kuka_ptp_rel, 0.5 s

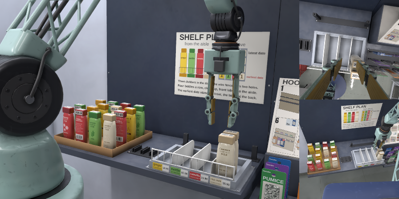R joints 16 31 113 0 36 -16, 690 -197 203, 0 -1 -100, 0 -100 1, 55. Torso joints 160. Base. Camera -309 -500 453, 84 51 -18, 52 -86 2

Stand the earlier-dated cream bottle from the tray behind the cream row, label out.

PTP_REL {A1 -9.74, A2 -0.29, A3 0.26, A4 -0.02, A5 -0.20, A6 9.78}
GRIP(61.8)
